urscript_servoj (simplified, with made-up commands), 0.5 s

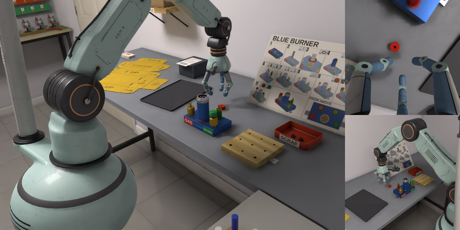R joints 6 37 84 1 51 -85, 552 -56 923, -1 0 -100, 19 98 0, 48, tips 0 -32 147, 28 16 146, -28 16 147. Torso joints 276. Base. Camera -367 -664 1404, 64 61 -46, 65 -75 -9
servoj([0.0970, 0.6421, 1.4734, 0.0124, 0.8968, -1.4865])
rq_move(168)
set_thumb([0.000, -0.032, 0.147])
set_index([0.028, 0.016, 0.146])
set_middle([-0.028, 0.016, 0.147])
set_torso([0.276])
set_base([0.000, 0.000, 0.0000])

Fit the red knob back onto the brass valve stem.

servoj([0.1335, 0.6351, 1.5329, 0.0198, 0.8467, -1.5306])
rq_move(186)
set_thumb([0.000, -0.027, 0.147])
set_index([0.025, 0.014, 0.147])
set_middle([-0.023, 0.013, 0.147])
set_base([0.000, 0.000, 0.0001])
